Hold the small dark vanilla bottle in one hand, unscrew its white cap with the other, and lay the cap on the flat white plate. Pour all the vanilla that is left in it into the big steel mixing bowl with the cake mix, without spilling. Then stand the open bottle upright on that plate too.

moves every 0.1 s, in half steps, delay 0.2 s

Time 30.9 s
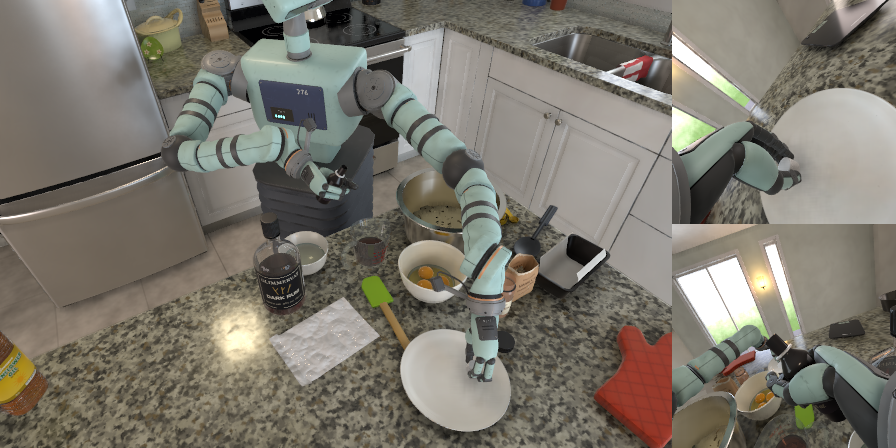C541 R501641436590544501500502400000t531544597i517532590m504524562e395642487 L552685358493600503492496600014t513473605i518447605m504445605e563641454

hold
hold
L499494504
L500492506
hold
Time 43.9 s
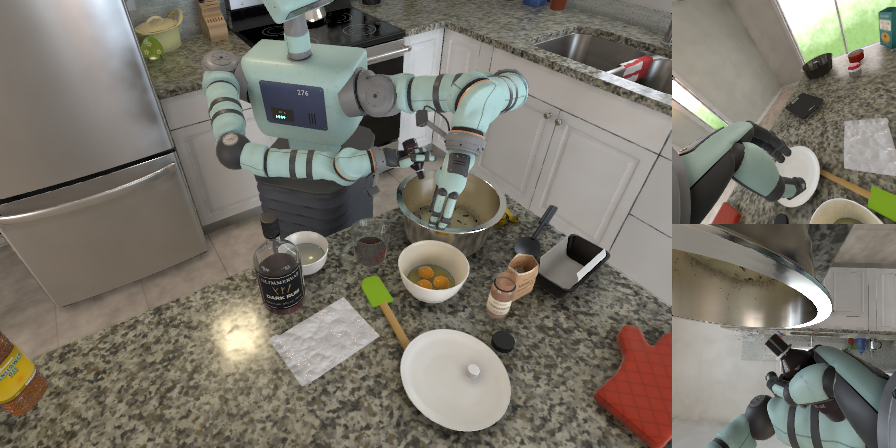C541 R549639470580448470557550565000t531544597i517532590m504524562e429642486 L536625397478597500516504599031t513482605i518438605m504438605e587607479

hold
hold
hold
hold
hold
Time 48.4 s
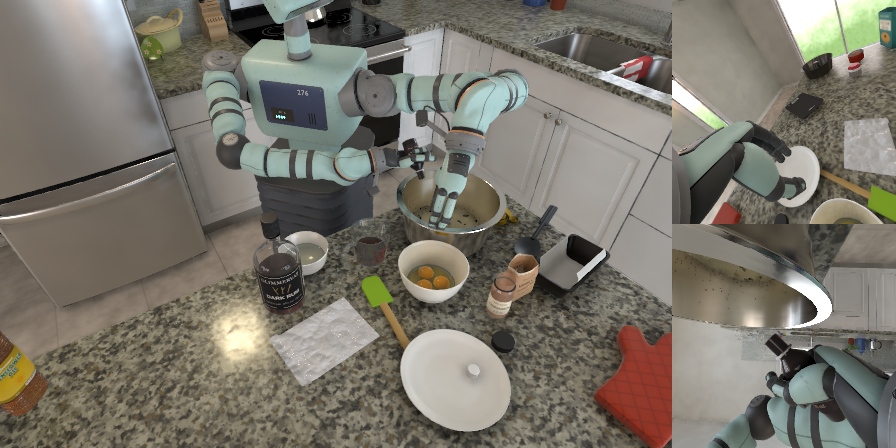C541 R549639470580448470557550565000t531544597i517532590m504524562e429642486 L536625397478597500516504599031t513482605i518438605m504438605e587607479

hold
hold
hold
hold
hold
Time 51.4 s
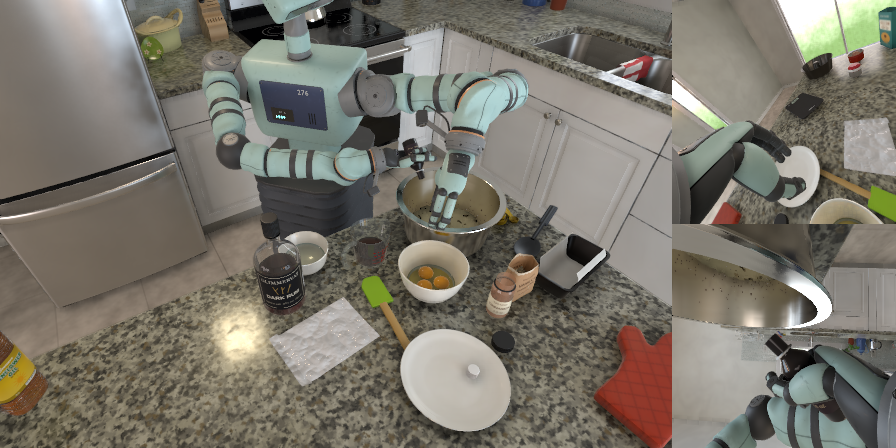C541 R549639470580448470557550565000t531544597i517532590m504524562e429642486 L536625397478597500516504599031t513482605i518438605m504438605e587607479

R498498506494498500500 Lt500499500
R499500510486498501500e503486497 Lt500494499i500503500m500501500
R498502514477498502500e504478495 Lt500499500i500502500m499502500
R499504517472496502500e504476495 Lt500497500i500502500m500501500
R499504517468494504500e505474494 Lt499502500m500501500
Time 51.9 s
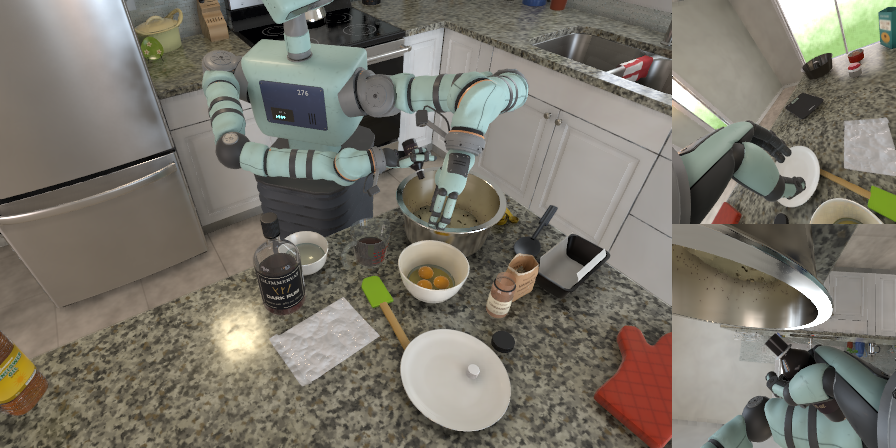C541 R549639471580446474556555562000t531544597i517532590m504524562e429640486 L536625397478597500516504599028t513480604i518440605m504438605e587607479

R497504516465494504500e504478495 Lm500501500
R495502515463494503500e503480497
R495502515462494504500 Lt500501500
R494502516462496504500
R493500515463496503500
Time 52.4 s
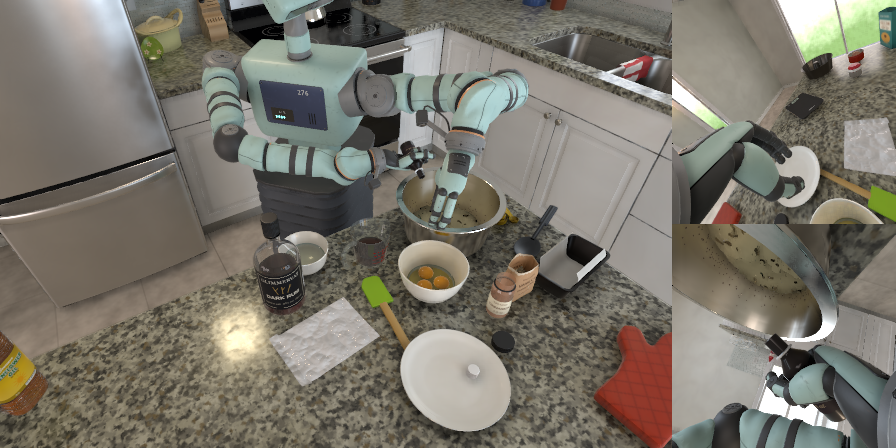C541 R548641475583444497552574544000t531544597i517531590m504524562e429634484 L536625397478597500516504599028t512481604i517441605m504440605e587607479

R491500511463494503500
R489500507463494503500
R488498505463494503500
R485496505463494503500
R483494504463494503500
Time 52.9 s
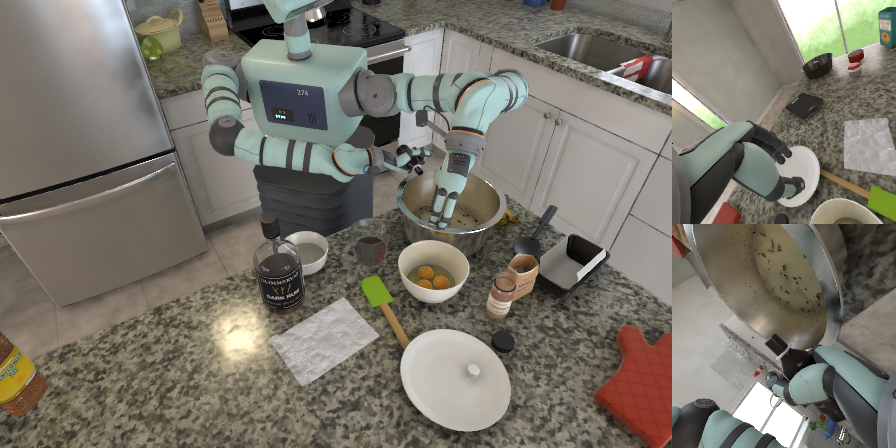C541 R546642478584450520548586517000t531544597i517531590m504524562e427629483 L536625397478597500516504599028t513481604i517441605m504440605e587607479

R482490500465496501500
R480488496465496501500
R477488493463496503500
R475486489462498504500
R473484482464502506500
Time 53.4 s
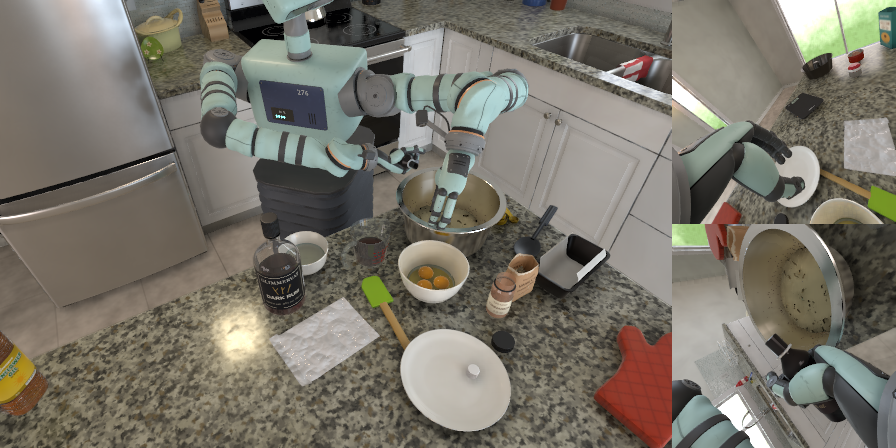C541 R542641478584462539545588489000t531544597i517531590m504524562e423621482 L536625397478597500516504599028t513481604i517441605m504440605e587607479

R473486479464504509500
R473488479464502509500
R473490477464502506500
R472492474464504506500 L498496506
R471494473464504509500 L496494517500502503500
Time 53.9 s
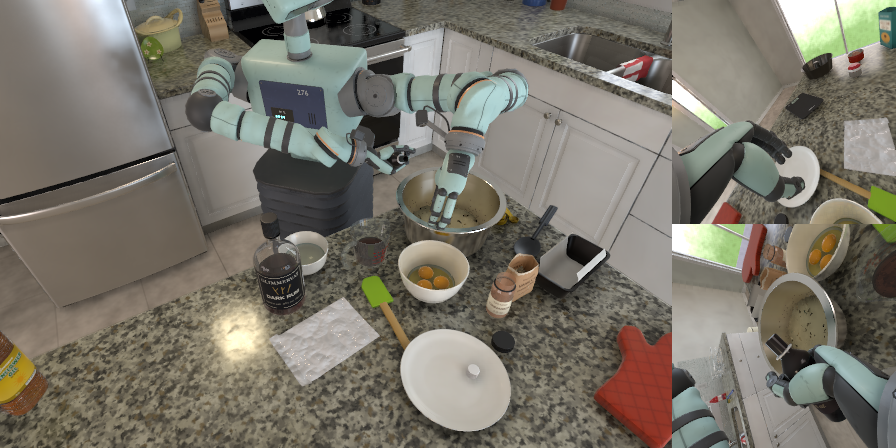C541 R534639472586483548539582458000t531544597i517531590m504524562e418609482 L536625397478597500516504599028t513481604i517441605m504440605e587607479

R472496474464504509500 L491488532502504507500
R472496474464504509500 L485484548501508511500
R471498470464502509500 L482480561501512514500
R471502470464502509500 L479476574501514517500
R470504467464504509500 L474472586503516518500
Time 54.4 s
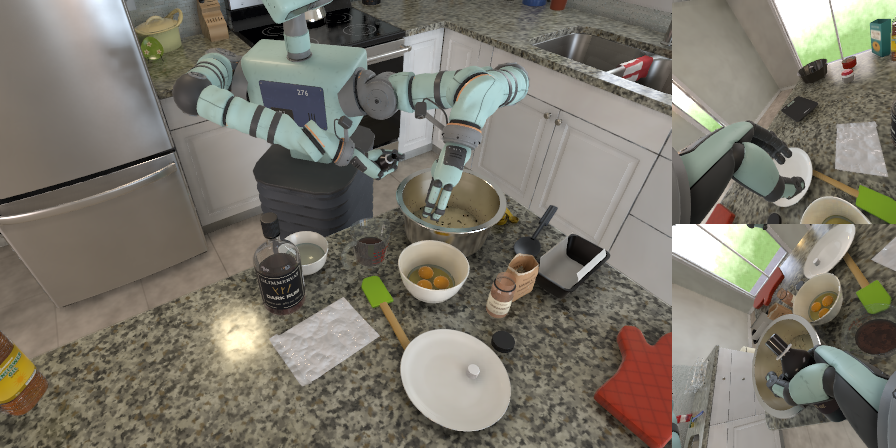C541 R527639463588506546532564430000t531544597i517531590m504524562e414600484 L533623404472596502520504598028t513481604i517441605m504440605e590611483

R471504470462504507500 L472470592504518520500i500499500
R469504468464504506500 L470470593505520522500
R471504470468502507500 L469474592505520522500
R474506472471502507500 L470480585504518520500
R480506477475502505500 L466500568504514514500
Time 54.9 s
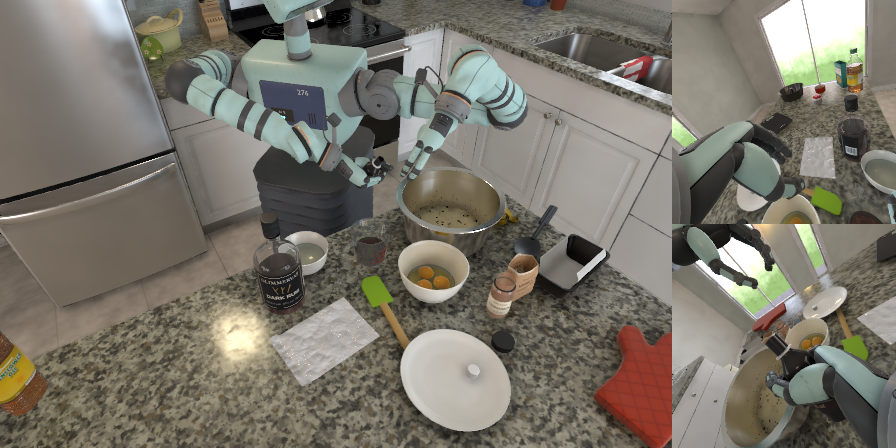C541 R519642453588527538526539412000t531544597i517531590m504524562e411595485 L526616427455589509534508594028t513481604i518440605m504440605e594626487

R485504484480502504500 L463522550502510510500
R491500492 L466534531
R497498500497502500500 L469540518e494536498
L471536512e496528499
L477530509e496522499
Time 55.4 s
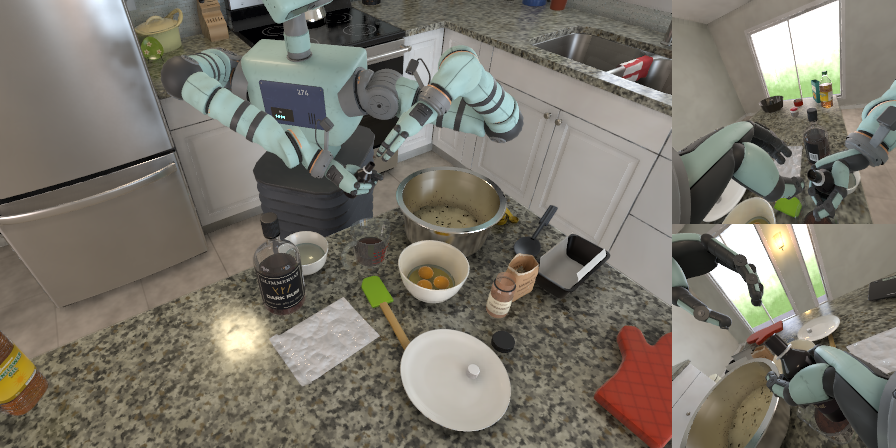C541 R515644448588536531524524406000t531544597i517531590m504524562e410594486 L517620441448584514541510591028t513481604i518440605m504440605e594636489

L482524508e496520499
L486518507e497512500
L490506505
hold
hold
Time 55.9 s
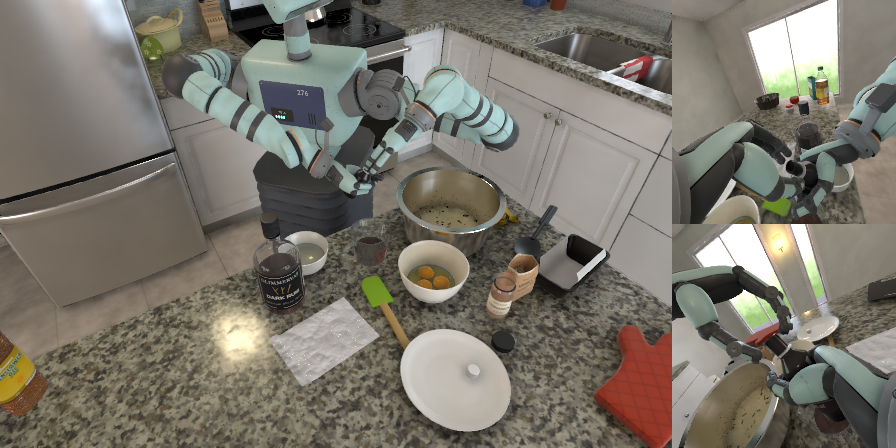C541 R515644448588536531523524406000t531544597i517531590m504524562e410593486 L512628442448584515541510591028t513481604i518440605m503440605e593639489

hold
hold
L500498503
L499500502
hold
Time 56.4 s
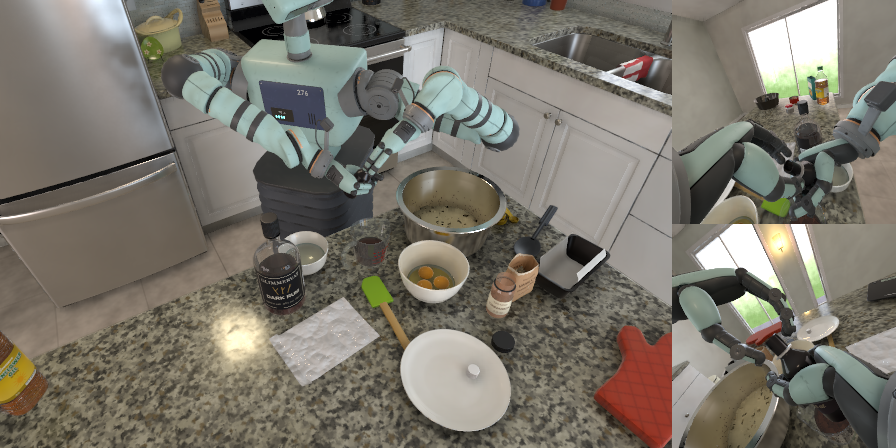C541 R515644448588536531523524406000t531544597i517531590m504524562e410593486 L512628442448584515541510590028t513481604i518440605m504440605e593639489

R497496503
hold
hold
Lt500496500i500505500m500505500
hold
